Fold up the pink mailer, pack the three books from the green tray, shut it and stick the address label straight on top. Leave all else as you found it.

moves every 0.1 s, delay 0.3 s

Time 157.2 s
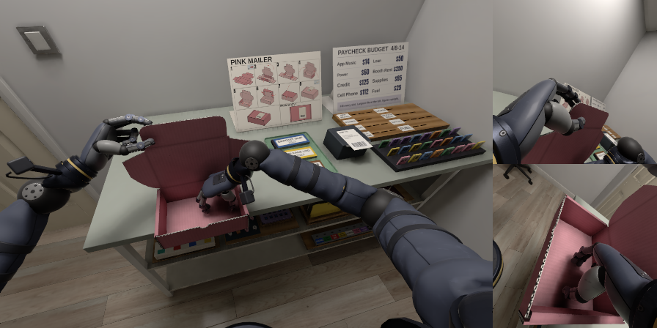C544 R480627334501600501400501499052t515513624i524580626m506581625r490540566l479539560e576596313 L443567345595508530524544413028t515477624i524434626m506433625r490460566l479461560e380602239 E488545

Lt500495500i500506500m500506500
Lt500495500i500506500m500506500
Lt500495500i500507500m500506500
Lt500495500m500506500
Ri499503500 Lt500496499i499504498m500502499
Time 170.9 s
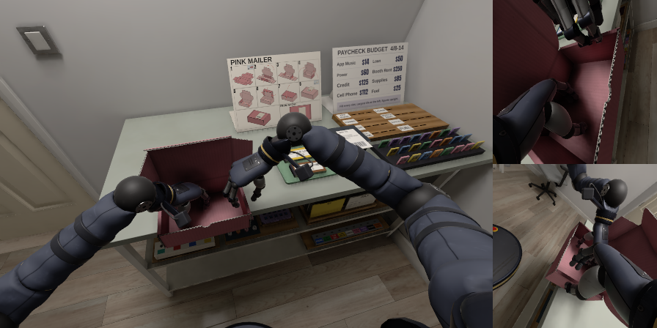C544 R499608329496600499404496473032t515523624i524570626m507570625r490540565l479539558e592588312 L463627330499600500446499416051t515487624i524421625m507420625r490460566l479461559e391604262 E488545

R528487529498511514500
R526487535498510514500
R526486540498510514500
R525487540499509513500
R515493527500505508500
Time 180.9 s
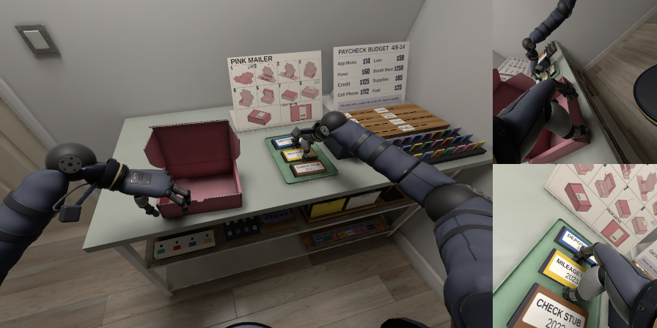C544 R551626395500600500475500597053t515513624i523581625m506581625r490540563l479539556e603583305 L452608320514599504402514484059t515490625i524416626m506416625r490460566l478461560e382595257 E488545

R501483500r500501497 L480492498501494494500
R498468497 L465487496502489490500
R492460488r500501498l500501499 L458485495503487488500
R487465478500501500500 L457485498504487488500
R481477468 L457485506503488488500
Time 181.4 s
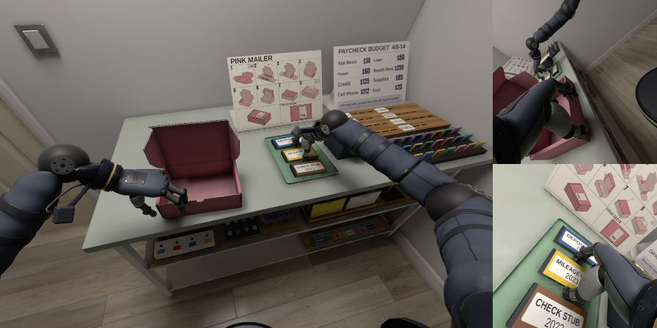C545 R551624394500600500475500597053t515513624i523581625m506581625r490540559l479540553e603582305 L448606319517598505404518480059t515490625i524416626m506416625r490460566l478461560e379594252 E488545

R477488460500502500500r500501499l500501499e509496493 L458485515503490489500
R475492457 L460486524503492491500
R474492456499502500500 L463486530503493492500
R474492456499502500500i500490499r499501499 L468487532501494491500
R473492456499502500500 L475489531499494488500
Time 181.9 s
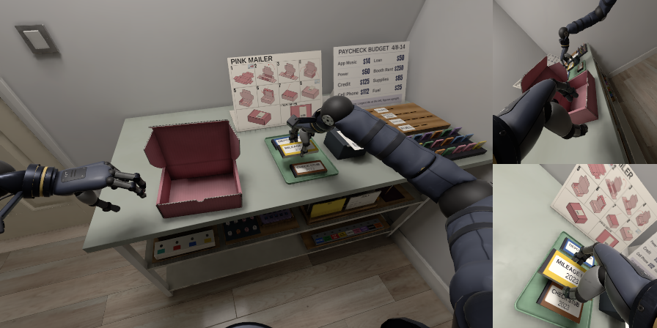C544 R543609381500600501477499597053t515513624i523581625m506581625r490541557l478541552e608578304 L426598322536592517417540461059t515490625i524416626m506416625r490460566l478461560e372591235 E488545

R473492456 L485492526496495486500
R472492457499501500500 L494494521495496484500
R468493460499502500500 L499496518494497484500
R462495466e470507521 L500497517493497484500
R455497477e459507525 L500497517493497484500
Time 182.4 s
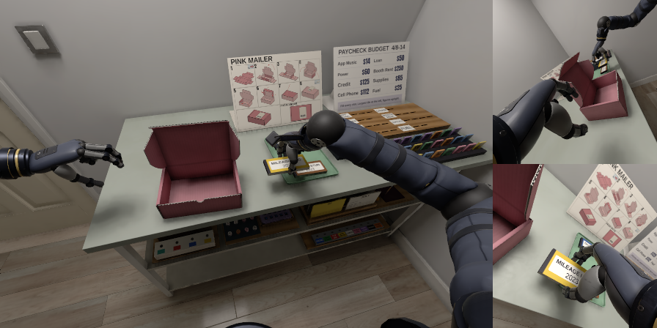C545 R530605358500600501481499598053t515513624i524581625m507581625r490543556l478541551e607579304 L412592338552583522432556452059t515490625i524416626m506416625r490460566l478461560e376593245 E488545

R451499485e451508525 L500497517493497484500
R449500489e447506523 L500497516493497484500
R448500490e450495522 L500497516493497484500
R449500490e452486520 L500496516494496484500
R449500492e454481518 L501497516494496484500
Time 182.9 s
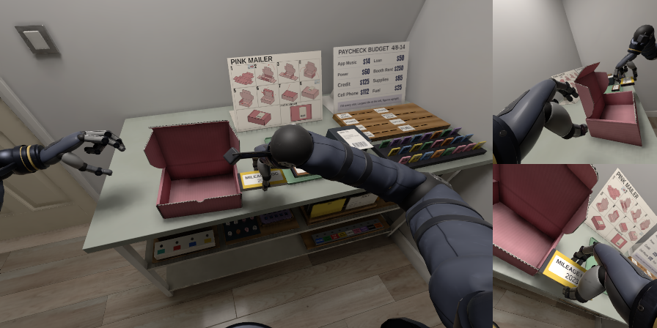C544 R509603342500600500482500598053t515513624i524581625m507581625r490543556l478541551e589583314 L412589347574565516454567442059t515490625i524416626m506416625r490460566l478461560e382596254 E488545

R450502498e454487512 L502498516493497484500
R451503507e456492507 L501498514494498486500
R455506519e462492504 L500499508497498492500
R464506523e472486504
R481503515e487488503 L500499500500500500500
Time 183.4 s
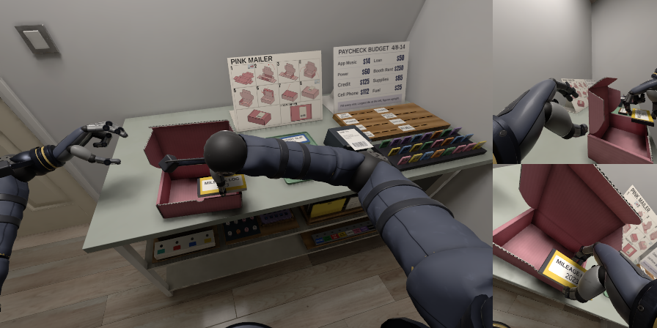C544 R481603338501600500482500598053t515513624i524581625m507581625r490543556l478541551e562578324 L413586356590542514478569431059t515490625i524416626m506416625r490460566l478461560e388598261 E488545

R495500505
hold
hold
hold
R499518502
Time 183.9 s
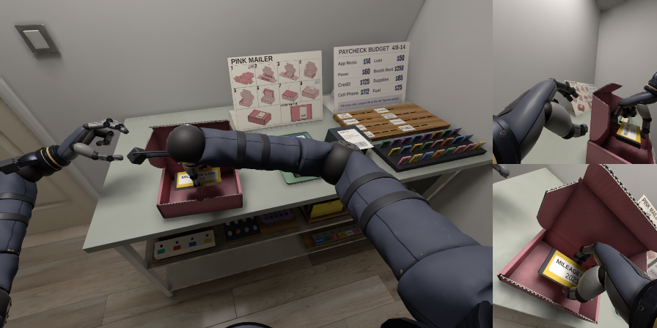C544 R466605345501600500482500598053t515513624i524581625m507581625r490543556l478541551e550573326 L413586358592536514484568429059t515490625i524416626m506416625r490460566l478461560e389599263 E488545

R499535504
R501542503500501500500 L501500500
R501538501
R500530500e503512496
R500520500t502516498i499493499m499493499
